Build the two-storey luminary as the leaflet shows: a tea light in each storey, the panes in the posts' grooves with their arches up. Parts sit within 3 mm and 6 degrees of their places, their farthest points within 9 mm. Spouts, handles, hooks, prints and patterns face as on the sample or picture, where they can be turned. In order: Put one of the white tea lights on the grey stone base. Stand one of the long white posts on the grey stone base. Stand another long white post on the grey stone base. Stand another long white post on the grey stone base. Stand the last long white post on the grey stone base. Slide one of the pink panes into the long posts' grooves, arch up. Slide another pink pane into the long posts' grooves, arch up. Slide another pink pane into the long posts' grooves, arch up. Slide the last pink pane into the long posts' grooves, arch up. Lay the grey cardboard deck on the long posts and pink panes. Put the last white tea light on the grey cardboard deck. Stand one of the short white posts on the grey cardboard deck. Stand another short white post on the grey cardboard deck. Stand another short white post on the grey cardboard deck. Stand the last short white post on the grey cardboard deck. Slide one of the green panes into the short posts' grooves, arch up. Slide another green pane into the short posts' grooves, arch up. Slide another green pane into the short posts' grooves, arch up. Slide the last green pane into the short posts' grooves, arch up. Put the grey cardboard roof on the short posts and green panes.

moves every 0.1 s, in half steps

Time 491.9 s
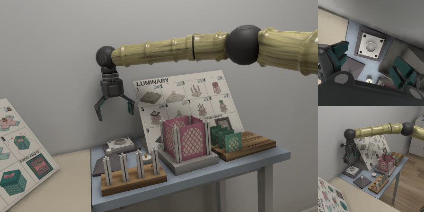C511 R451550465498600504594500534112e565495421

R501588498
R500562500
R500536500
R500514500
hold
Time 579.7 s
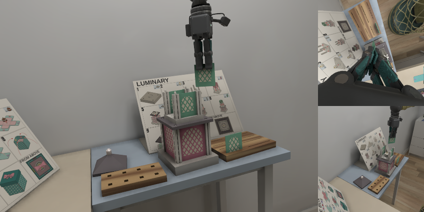C511 R535504431500600500460500408001e653436409

R482490491502538501500
R482490491502536501500
R482488491500536500500
R481488492500536500500
R480490492500536500500
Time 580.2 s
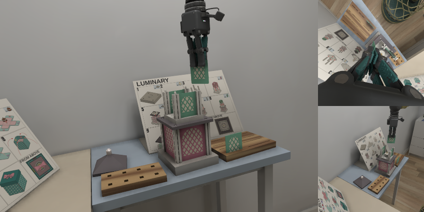C511 R531501429500600501431500428001e647430404

R480490492500536500500
R482488491500536500500
R483490493500536500500
R481492492500536500500
R480498490502534501500
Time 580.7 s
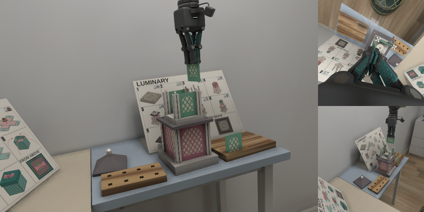C511 R525499427500600500410500456001e640424398

R484508491502520501500
R492516494500506500500
hold
R500504500
hold
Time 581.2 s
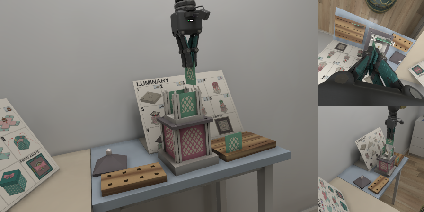C511 R523501426500600501406500465001e638423397

hold
hold
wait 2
R498506499
R498514499
R500516500
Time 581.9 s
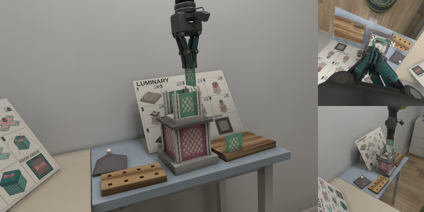C511 R523503425500600501406500465001e637423397

R500516500
R500516500
R500516500
R500512500
R498508499
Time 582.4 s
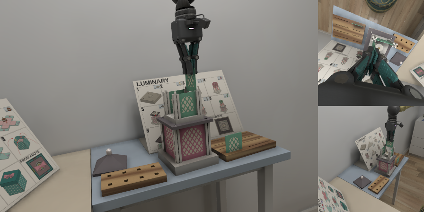C511 R523507426500600501406500465001e637424399

hold
hold
hold
R501510498
R501524498
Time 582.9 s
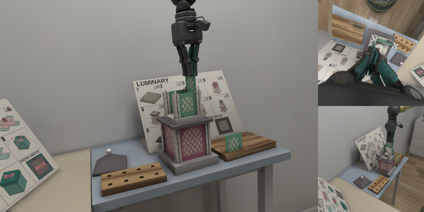C511 R523509425500600501406500465001e637424399

R500542500
R499552502
R500552500
R501546498
R500532500
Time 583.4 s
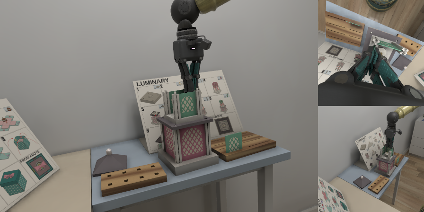C511 R523522426500600501406500465001e635427402

R500520500
R501512498
hold
hold
R500502500500500500510
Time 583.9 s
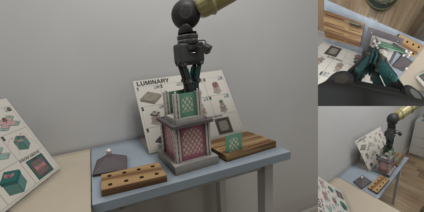C511 R523524426500600501406500465001e634428403

hold
hold
R498498499
hold
hold
hold
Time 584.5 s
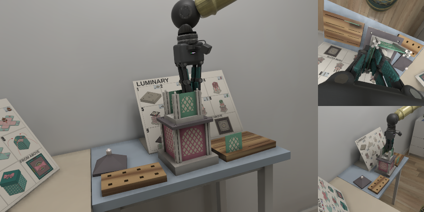C511 R523524426500600501406500465016e634428403

R500486500
R500470500
R503454497
R508448497500498500504
R514460497500488500500
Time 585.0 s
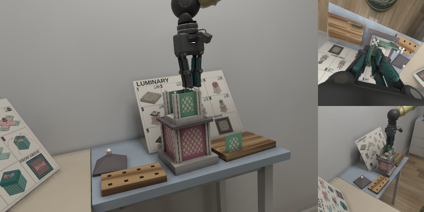C511 R524515425500600501407500465018e637426401

R519482497500474500500
R520496498500466500500
R523502496498464499500
R524504495498462499500
R522504494500462500500
